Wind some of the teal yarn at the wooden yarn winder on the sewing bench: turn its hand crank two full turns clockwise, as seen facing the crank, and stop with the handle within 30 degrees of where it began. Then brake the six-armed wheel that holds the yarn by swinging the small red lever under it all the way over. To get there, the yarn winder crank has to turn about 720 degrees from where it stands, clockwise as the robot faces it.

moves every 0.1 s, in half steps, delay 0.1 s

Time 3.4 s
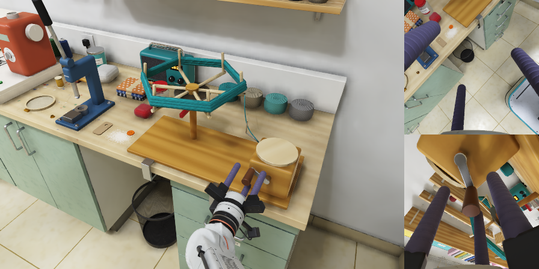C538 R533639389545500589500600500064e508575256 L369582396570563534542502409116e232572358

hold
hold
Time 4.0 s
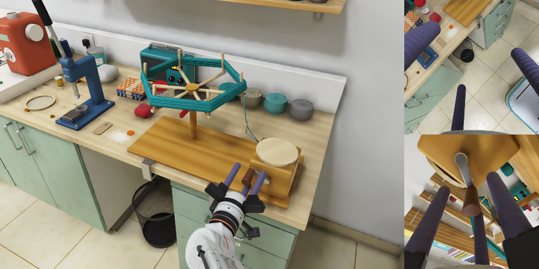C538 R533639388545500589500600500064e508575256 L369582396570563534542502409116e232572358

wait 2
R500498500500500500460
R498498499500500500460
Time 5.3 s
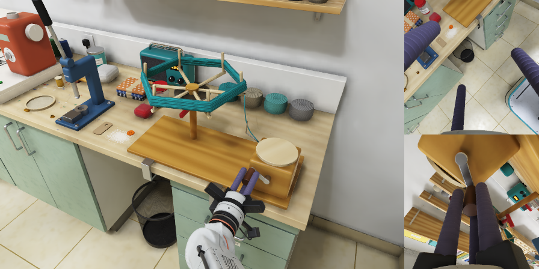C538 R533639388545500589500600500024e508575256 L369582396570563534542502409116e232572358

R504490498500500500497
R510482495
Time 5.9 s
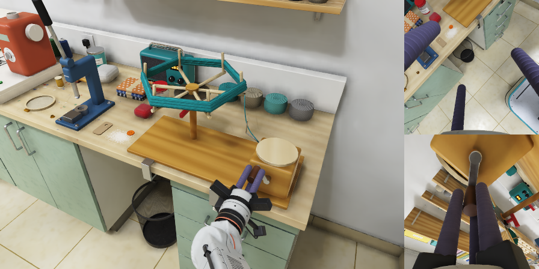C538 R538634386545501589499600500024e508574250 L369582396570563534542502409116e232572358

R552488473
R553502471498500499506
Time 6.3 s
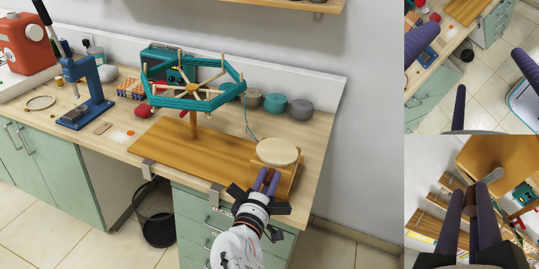C538 R547634381545500589500600500024e508574246 L368582396570563534542502409116e232572358

R541548476e503522511 L501498498
R529558480
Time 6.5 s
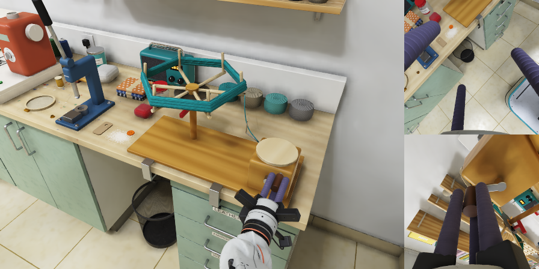C538 R552638379545500589500600500024e508576247 L368582396570563534542502409116e232572358

R514566488
R498568496
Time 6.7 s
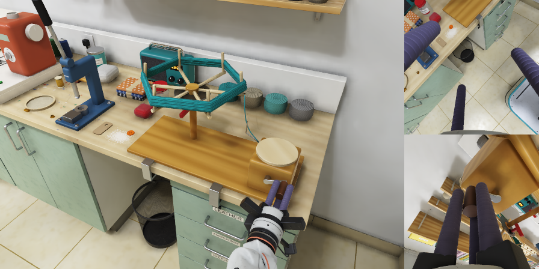C538 R554644378546500589500600500024e508578250 L369582396570563534542502409116e232573358

R482564503
R466558510
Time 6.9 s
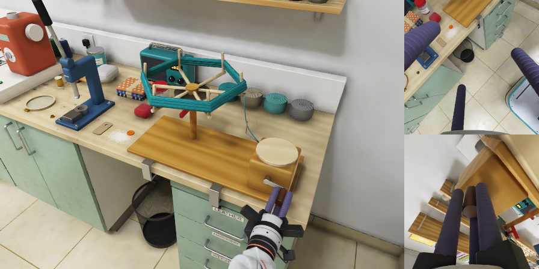C538 R553650379546500589500600500024e508581254 L369582396570563534542502409116e232573358

R454548519 L499498497
R443532524 L499498497
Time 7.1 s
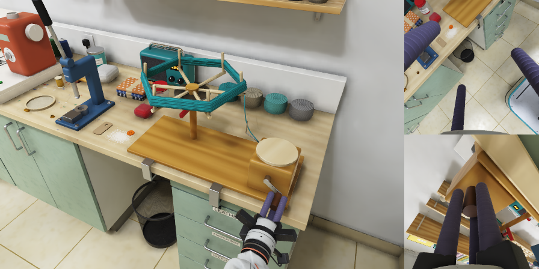C538 R549655380546500589499600500024e508582258 L369582396570563534542502409116e232573358

R434514528 L496498500
R433496529
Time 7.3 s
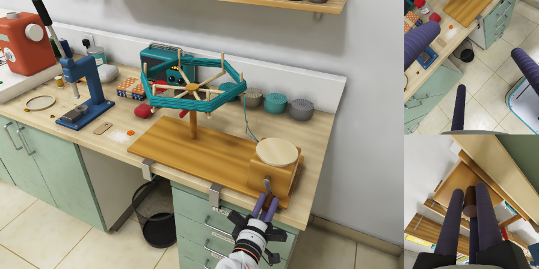C538 R544657383546501589499600500024e507583261 L369582396570563534542503409116e232573358

R433476529e498500511 L494498499
R442460526e500492500
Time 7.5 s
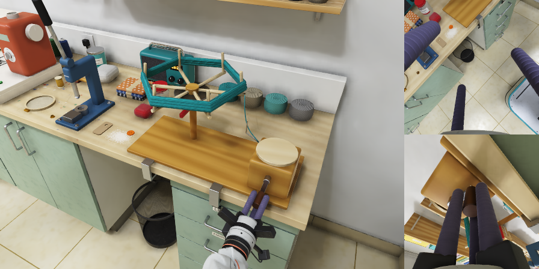C538 R538656386546501589499600500024e507584262 L369582396570563534542502409116e232573357

R454444519e502480497
R468434513
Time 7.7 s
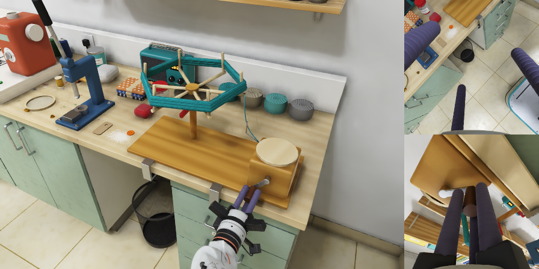C538 R533652388546501589499600499024e507582262 L369582396570563534542502409116e232573357

R484430507
R501430498
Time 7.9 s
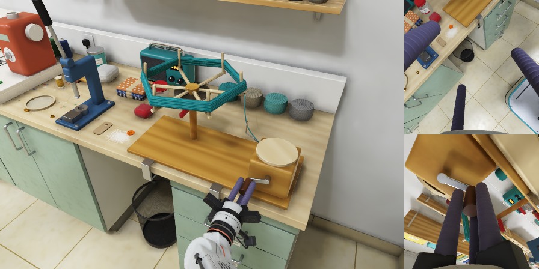C538 R531646389545501589500600499024e508579259 L369582396570563534542502409116e232573358

R515434491 L497498498
R528442484501500498500
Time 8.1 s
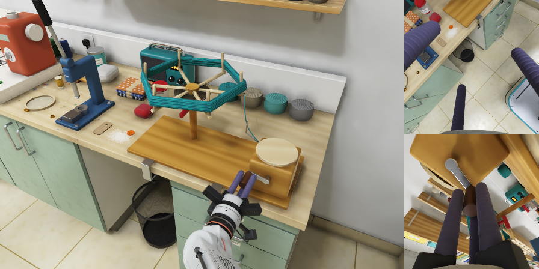C538 R533639389545501589499600500024e508576255 L369582396570563534542502409116e232573358

R540452477
R550466472
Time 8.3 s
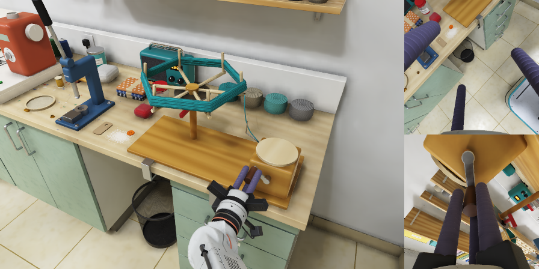C538 R536635387546501589499600499024e508575251 L368582396570563534542502409116e232573358

R554480470
R556496469
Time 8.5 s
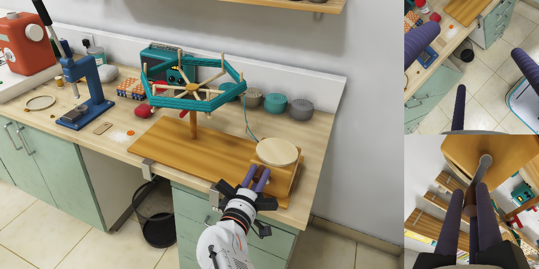C538 R542633384545500589500600500024e508575247 L368582396570563534542502409116e232573358

R556514469
R551530470
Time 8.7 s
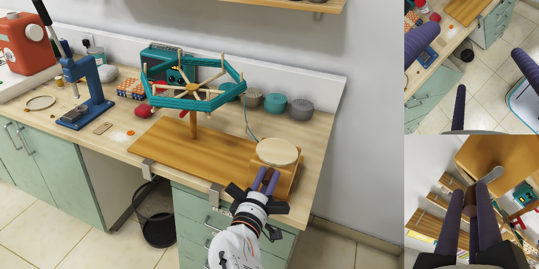C538 R547633382545500589500600500024e508575246 L368582396570563534542502409116e232573358

R543544475
R531556479
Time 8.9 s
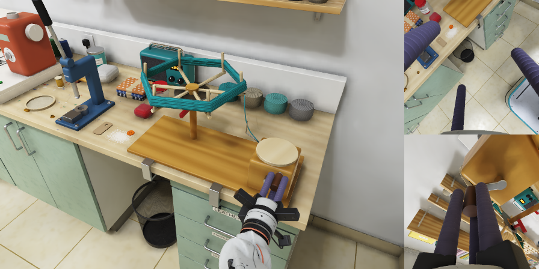C538 R551637379546499589500600501024e508576247 L368582396570563534542502409116e232573358

R518566485
R504570493 L504500498
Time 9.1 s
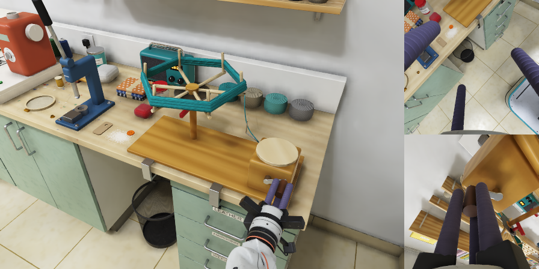C538 R554643378545500589500600501024e508578249 L368582396570563534542502409116e232573358

R486568501
R471562508e497530540
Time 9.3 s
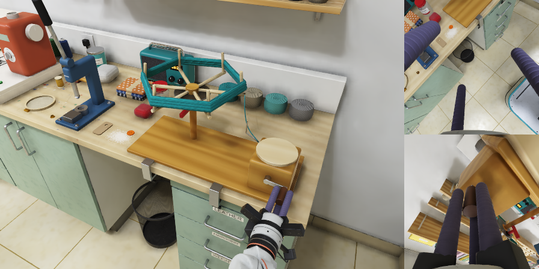C538 R553649378546500589500600501024e508580253 L369582396570563534542502409116e233573358

R456552515e496528537
R445536521e495520535
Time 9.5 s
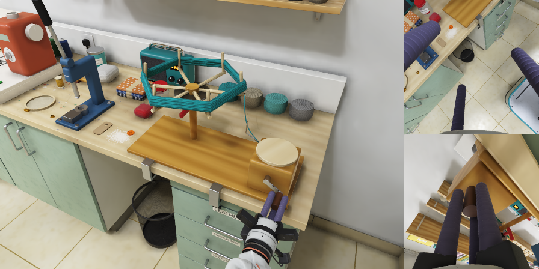C538 R550654380546499589499600501024e508583257 L369582396570563534542503409116e232572358

R436522529
R432502531 L494498499
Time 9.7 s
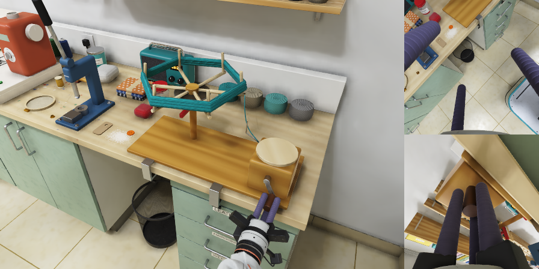C538 R545657383546500589499600500024e507584260 L369582396570563534542503409116e232572357

R432482531
R438464528
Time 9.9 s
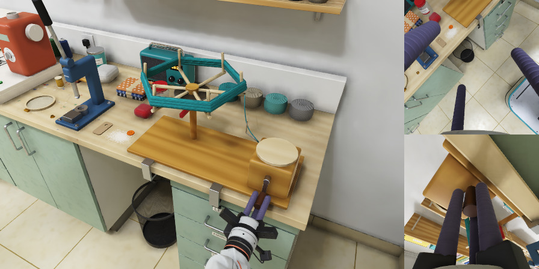C538 R539657386546500589499600500024e507584261 L369582396570563534542502409116e232572357

R453448520 L495496497
R466440514
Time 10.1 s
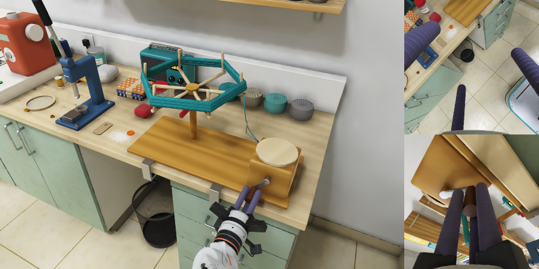C538 R534653388546500589499600500024e507582262 L369582396570563534542502409116e232572357

R480436506
R492442502
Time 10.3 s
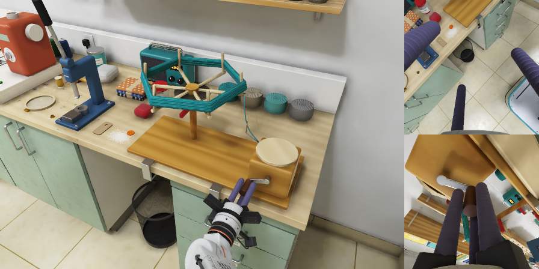C538 R531647389545501589499600500024e507580260 L369582396570563534542502409116e232572357

R502452497 L497500498
R506464494
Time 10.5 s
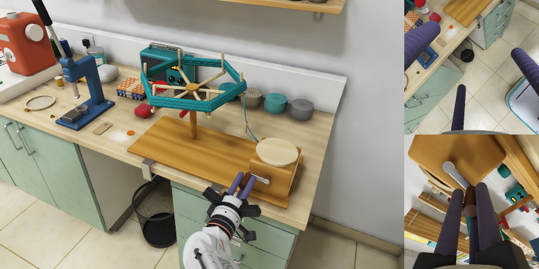C538 R532642389546501589500600500024e508577257 L369582396570563534542502409116e232572357

R506474494
R503484495 L499498497
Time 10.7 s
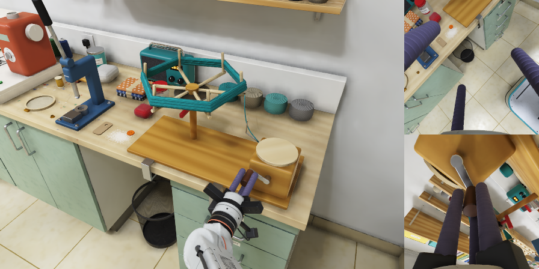C538 R533639389546500589500600500024e508577256 L368582396570563534542502409116e232572357

hold
R499494497
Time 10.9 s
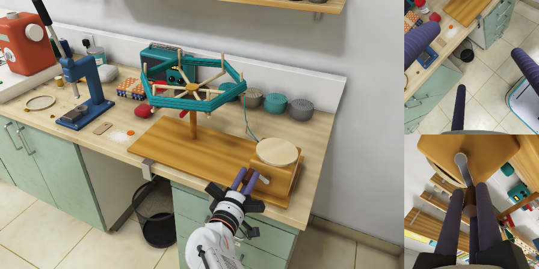C538 R533639389545500589499600500024e508576255 L369582396570563534542502409116e232572357

hold
hold
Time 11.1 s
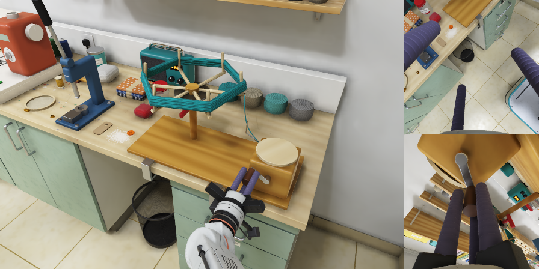C538 R533639389546500589499600500024e508576255 L369582396570563534542502409116e232572357

hold
R499496497499500497529
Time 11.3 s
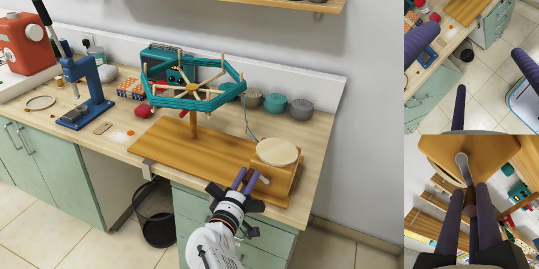C538 R533638389546500589499600500024e508576255 L369582396570563534542502409116e232572357

hold
hold
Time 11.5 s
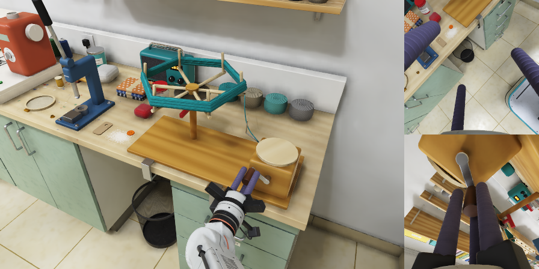C538 R533638388546500589500600500045e508576255 L368582396570563534542502409116e232572357

R497502498
R492502490 L500498500
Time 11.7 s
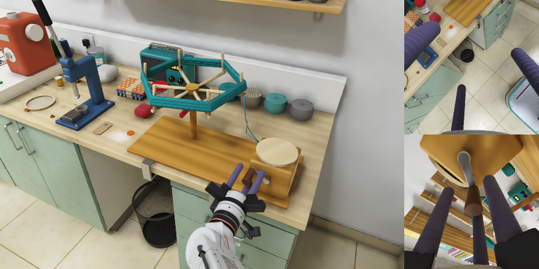C538 R533638388546500589501600500053e508576255 L368582396570563534542502409116e232572357

R484500472
R474498454e501506456 L499498497
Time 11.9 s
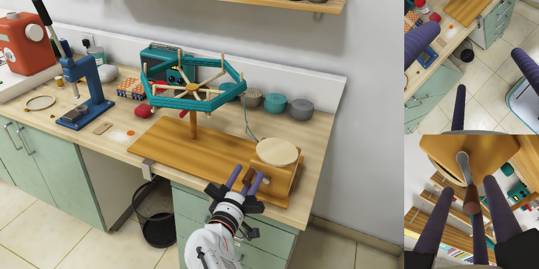C538 R532638386546500589500600500053e508576252 L369582396570563534542502409116e232572357

R464496443e500508442
R456494452502498501500
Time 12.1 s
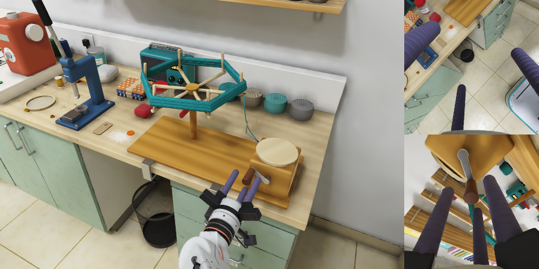C538 R528638380546500589500600499053e508577246 L369582396570563534542502409116e232572357

R452492478500494500500
R444490511500492500500
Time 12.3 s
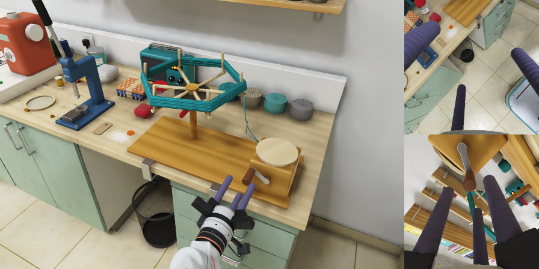C538 R522638377544500590500600500053e508578242 L369582396570563534542502409116e232572358

R433486541500490500500
R426484560500488500500
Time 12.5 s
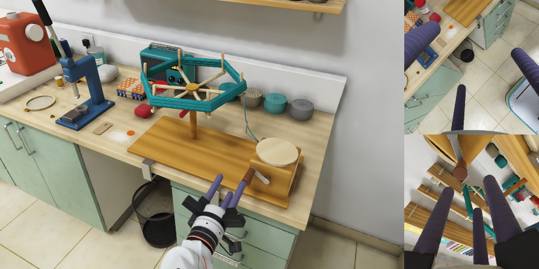C538 R515636381541501591500600500053e508577246 L369582396570563534542502409116e232572358

R421482569500488500500
R418482569500488500500
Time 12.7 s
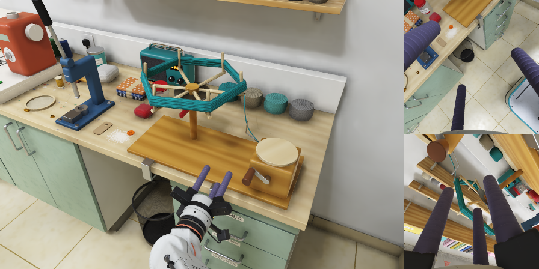C538 R507635389536501593500600499053e508576254 L369582396570563534542502409116e232572358

R419482568500486500500
R424482571500486500500
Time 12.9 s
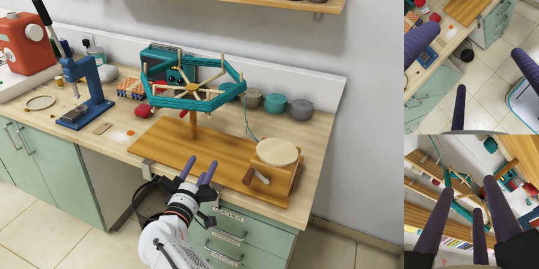C538 R498633397531500595500600499053e507574262 L369582396570563534542502409116e232572358

R429482574500488500500e486496573
R439484580500488500500
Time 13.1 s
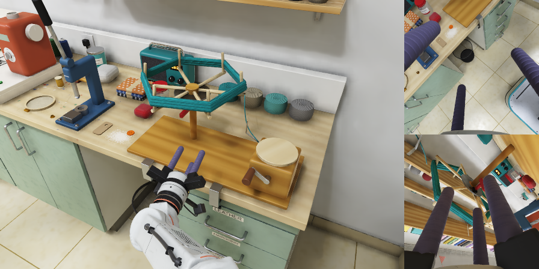C538 R490631405527500596500600500053e506574271 L369582396570563534542502409116e232572358

R452488586500490500500
R469490586500494500500
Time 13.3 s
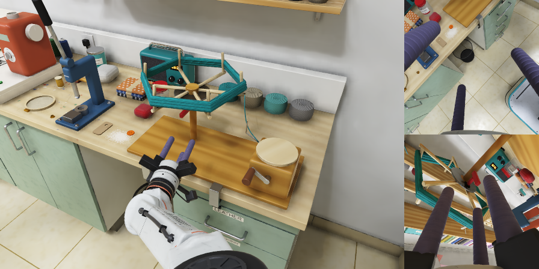C538 R484630415523500597500600500053e503573279 L369582396570563534542502409116e232572358

R486492588500496500500
R501494587
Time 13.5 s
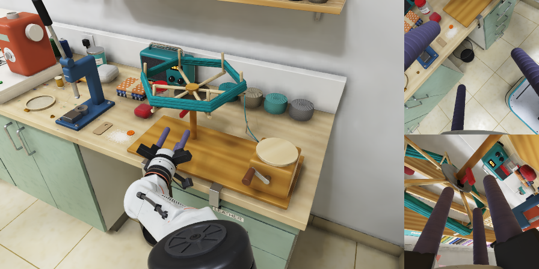C538 R482630425522500598500600500053e500574288 L368582396570563534542502409116e232572358

R512496584500498500500
R517498571
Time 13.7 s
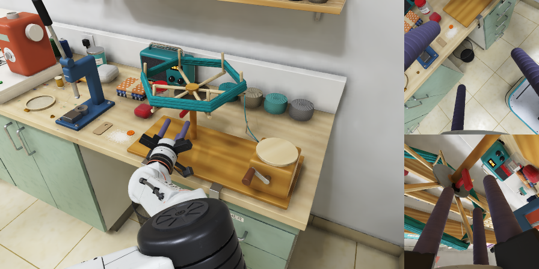C538 R483629435521500598500600500053e496574295 L368582396570563534542502409116e232572358

R515498552
R509496531
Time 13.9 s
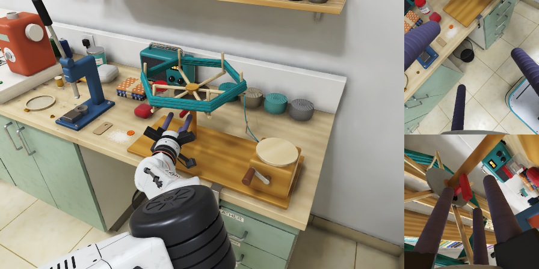C538 R485629442520500598500600500053e493575300 L368582396570563534542502409116e232572358

R505496510
hold
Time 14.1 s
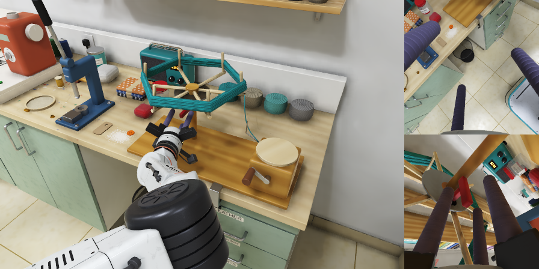C538 R485629444521500598500600500053e492576301 L368582396570563534542502409116e232572357

hold
hold
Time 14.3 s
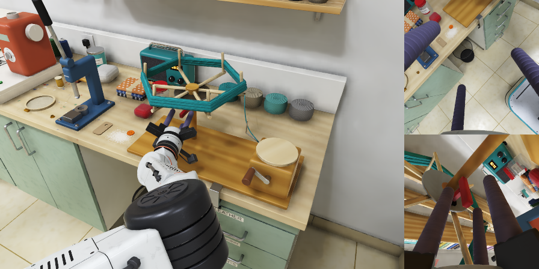C538 R485629444521500598500600500053e492576301 L368582396570563534542502409116e232572357

hold
R501498498
R504498498 L499498497
hold
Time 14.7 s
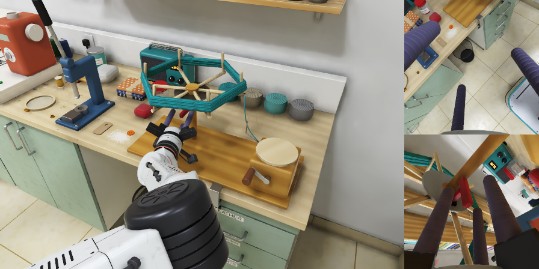C538 R485629444521500598500600500053e492576301 L368582396570563534542502409116e232572357

hold
hold
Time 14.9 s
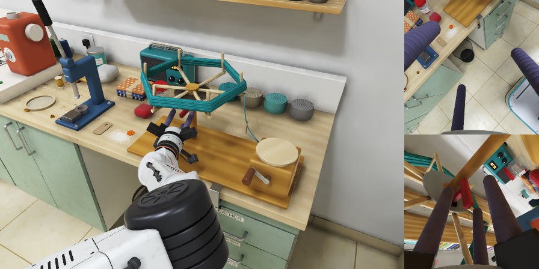C538 R486629444521500598500600500053e492576301 L368582396570563534542502409116e232572357

R501512498e498518503 Le501500503
R501528498
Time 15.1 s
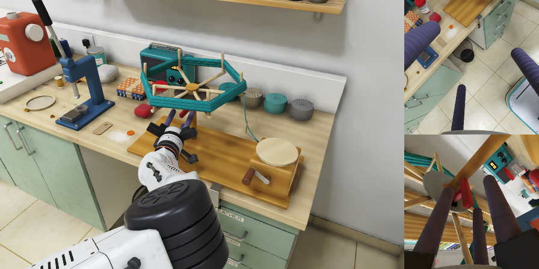C538 R486630444521500598500600500053e492577301 L368582396570563534542502409116e232572357

R500534496
R499532497
